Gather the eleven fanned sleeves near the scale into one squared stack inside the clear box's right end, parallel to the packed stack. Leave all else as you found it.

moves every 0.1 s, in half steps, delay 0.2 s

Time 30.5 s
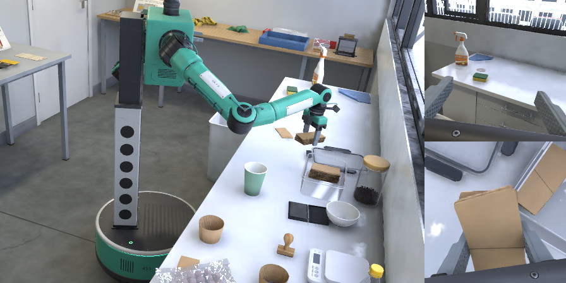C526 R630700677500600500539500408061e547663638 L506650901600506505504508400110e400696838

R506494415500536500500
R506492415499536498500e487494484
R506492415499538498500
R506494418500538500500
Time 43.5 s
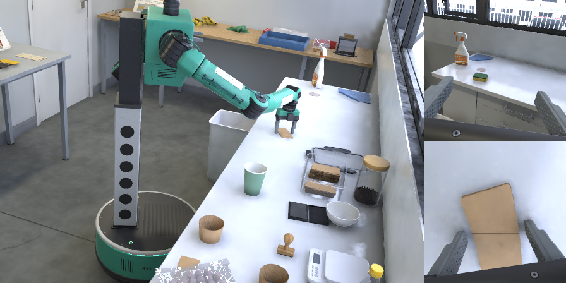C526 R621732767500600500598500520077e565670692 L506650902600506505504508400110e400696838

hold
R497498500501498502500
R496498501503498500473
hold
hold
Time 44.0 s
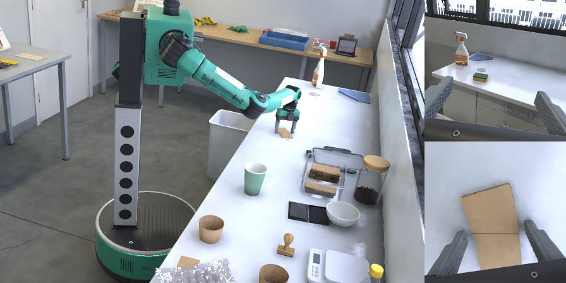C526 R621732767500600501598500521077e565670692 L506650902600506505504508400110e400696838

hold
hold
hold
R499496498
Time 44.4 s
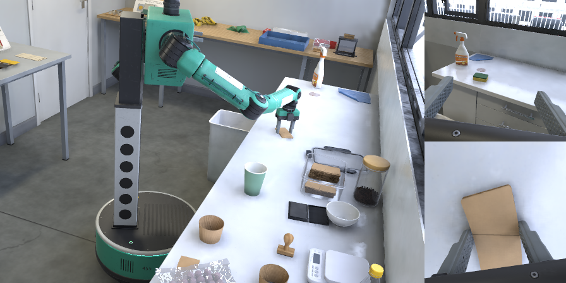C526 R621732767500600501598500521060e565670692 L506650902600506505504508400110e400696838

R499484498
R499468498
R499448498
R497438497
R497444497
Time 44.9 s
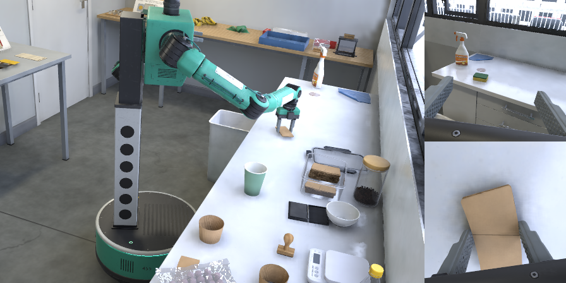C526 R621729768500600501598500521060e566669691 L506650902600506505504508400110e400696838

R499458496
R500474497
hold
hold
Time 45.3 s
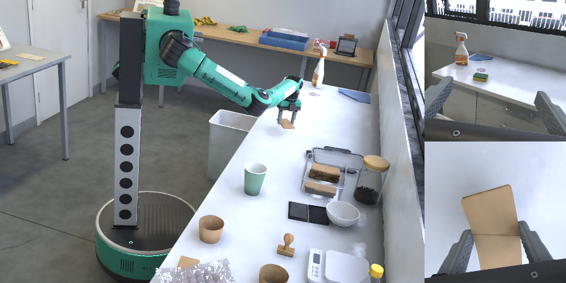C526 R621717767500600501598500521060e568664689 L506650902600506505504508400110e400696838

hold
hold
R497500500
hold
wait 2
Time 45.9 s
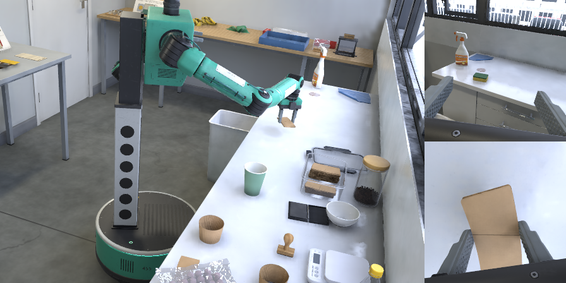C526 R621717767500600501598500521060e568664689 L506650902600506505504508400110e400696838

R498494488500504500500
R501490476500510500500
R503484462500516500500
R504480451500522500500
R505476437500530500500
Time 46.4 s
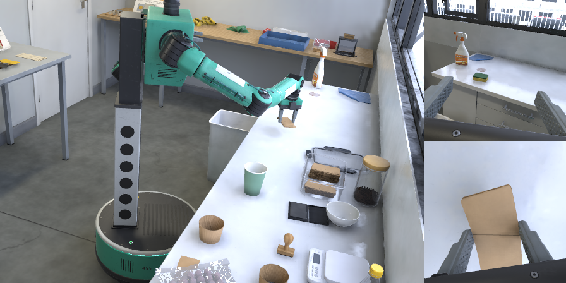C526 R621716765500600501598500518060e568664688 L506650902600506505504508400110e400696838

R505472429500534500500e490502449
R507470425500536500500
R507470423498538501500
R509468421498538501500
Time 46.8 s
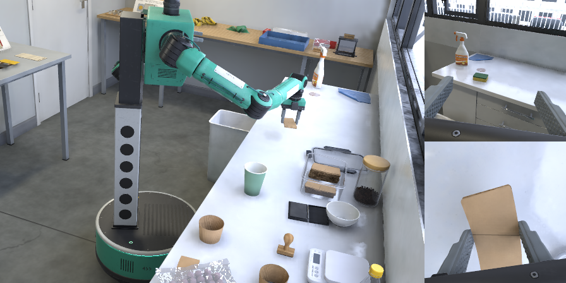C526 R622711753500600501600500497060e566664678 L506650902600506505504508400110e400696838

R507468423500538500500
R507470423500538500500
R507470423500538500500
R507468423500536500500
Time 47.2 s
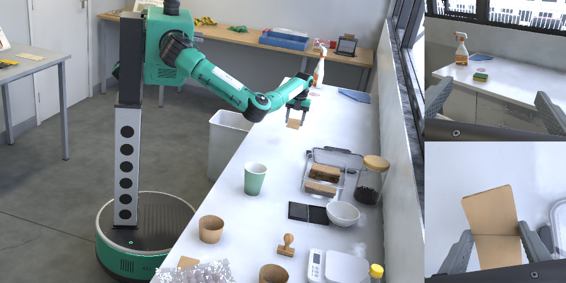C526 R624705737500600501595500469060e564662666 L506650902600506505504508400110e400696838

R507470423500536500500e485494459
R507474423498538501500e481496461
R507478420498538501500
R508484414499536498500
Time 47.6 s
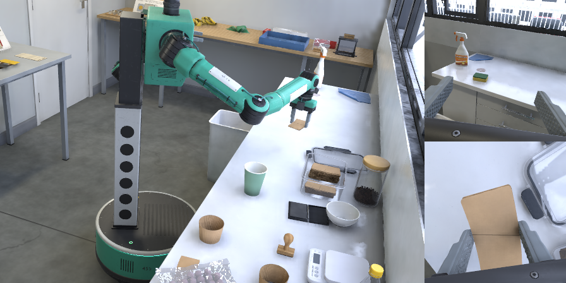C526 R626698718500600501581500442060e559660653 L506650901600506505504508400110e400696838

R508492408499536498500
R508496408500538500500
R510496407500538500500
R509498406500538500500
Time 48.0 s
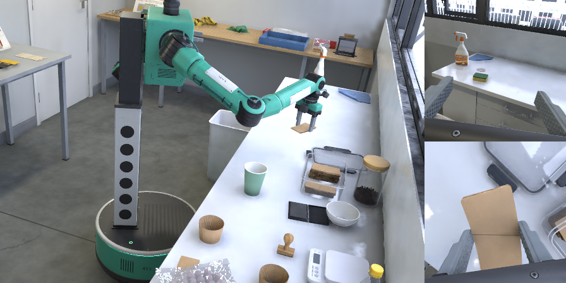C526 R628696702500600500565500424060e555659646 L506650901600506505504508400110e400696838

R507498407499536498500
R507498407499536498500
R510498407500538500500
R510498407500538500500
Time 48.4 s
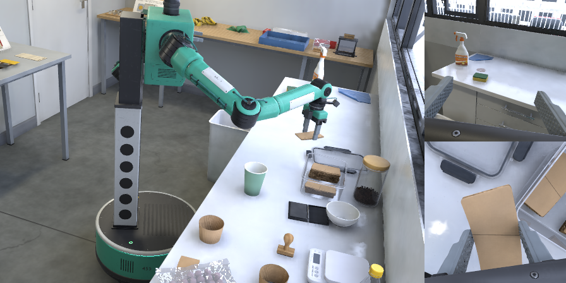C526 R630696682500600500541500409060e550657637 L506650901600506505504508400110e400696838

R510498407497536500500e484494480
R508498408497536500500e486496483
R507496407500538500500
R507496407500538500500
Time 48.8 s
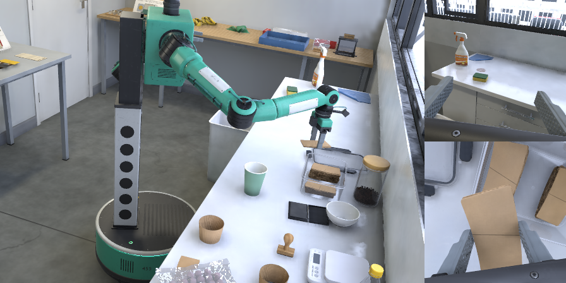C526 R633696662500600500514500401060e546655631 L506650901600506505504508400110e400696838

R508498408499538498500
R510506410499536498500
R508518414499534498500
R505550442499524498500
